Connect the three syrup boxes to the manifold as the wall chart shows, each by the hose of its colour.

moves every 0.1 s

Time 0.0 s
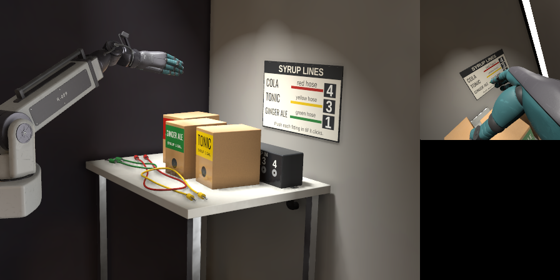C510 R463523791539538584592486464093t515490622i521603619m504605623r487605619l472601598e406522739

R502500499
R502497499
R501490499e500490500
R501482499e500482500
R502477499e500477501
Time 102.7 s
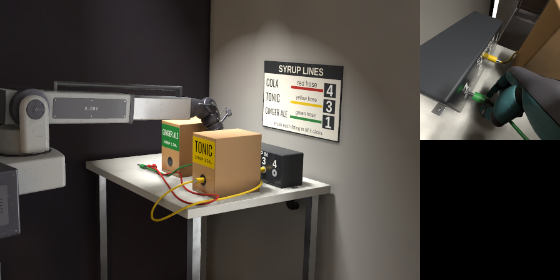C510 R526611788518589541554526420003t515532622i515565623m506535583r491531576l482532568e480559772

Rt500505500i500496499
Rt500504500i501495499
Rt500504500i500498500
Rt500502500i499507501
Rt501505498i500501500m500500499r500499498l501500499
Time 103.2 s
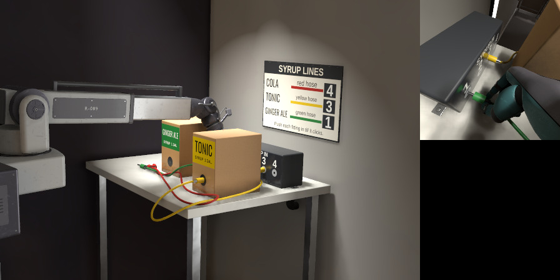C510 R526611788518589541554526420000t515537622i516562622m506536586r491532579l482532570e480559772

Rt501508496i501495499m500498496r500499496l501499496
Rt501510496i501491498l502499496
Rt501506497i501496499m501498496r500499496l502499496
Rt501506498m501498496r500499496l502499496
Rm500498496r500499496l501499496
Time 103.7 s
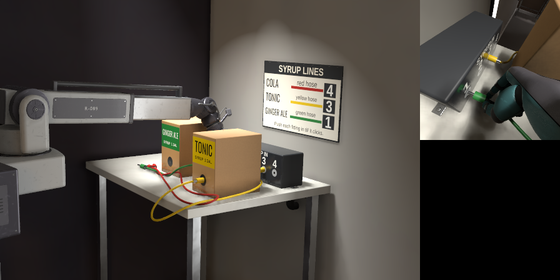C510 R526611789518589541554526420000t515540621i516562622m507534582r491530574l484531564e480559772

R501499501499501501500m500499496r500499496l501499496
R502499503499502501500m500499496r500499496l500500497
R504500505500503501500i500495499m500499496r500499496l500500497
R506500506500502501500t502508497i501492498m500499496r500499496
R506500506t502510496i501489497m500499496r500499496l500500498
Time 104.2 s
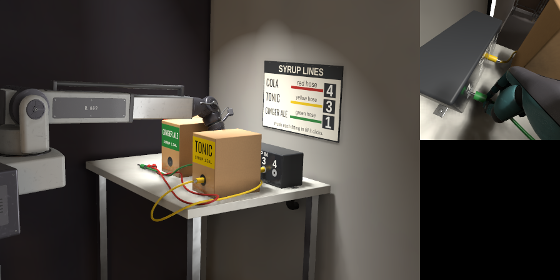C510 R526610790518590539550526418000t514541620i516563622m506533577r492529569l483530559e482558775

R506500505500501500500t504511496i502487497m500499496r500500496l500501498
Rt504512495i502484496m500499496r500500496
R505501504t505514494i503482495m500499496
Rm500500496r500500497
hold
Ri503483495
R504500504
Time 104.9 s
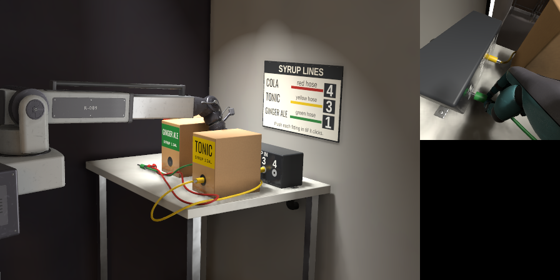C510 R527610790518590539549526417000t513542620i516563622m507533570r492528564l483531556e483558776

R504499504
R504500504
R503501505
R504502504
Rt506512494
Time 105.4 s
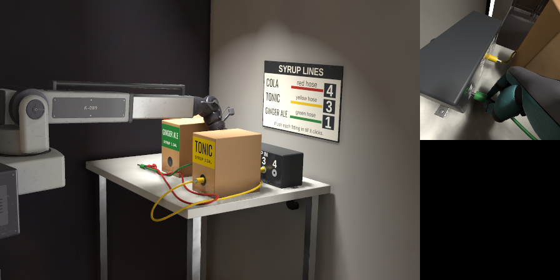C510 R527610790518590539549526417000t513543620i516563622m507533570r492528564l483531556e483558776

R505502503
R506501502
R506500503
R505499504
Rt504514493
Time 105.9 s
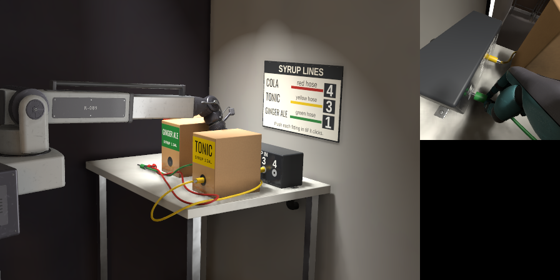C510 R527610790518590539549526417000t513542620i516563622m507533570r492528564l483531556e483558776

R504501504
hold
hold
R504499504
hold
R503499504
